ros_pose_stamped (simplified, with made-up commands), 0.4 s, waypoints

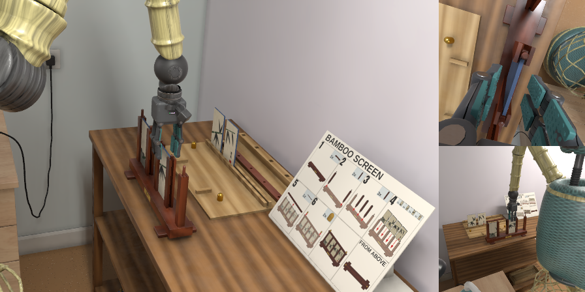R 482 -387 195, 0 0 -100, -71 70 0, 40. Base. Camera -718 -955 849, 85 30 -43, 37 -92 10
pose: {position: {x: 0.4819, y: -0.3865, z: 0.1949}, orientation: {x: -0.386, y: 0.923, z: -0.002, w: 0.000}}
gripper: {position: 0.0396}
base: {forward: 0.0000, left: 0.0000, turn_left: 0.000}

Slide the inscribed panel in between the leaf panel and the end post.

pose: {position: {x: 0.5412, y: -0.3980, z: 0.2447}, orientation: {x: -0.386, y: 0.923, z: -0.002, w: 0.000}}
gripper: {position: 0.0400}
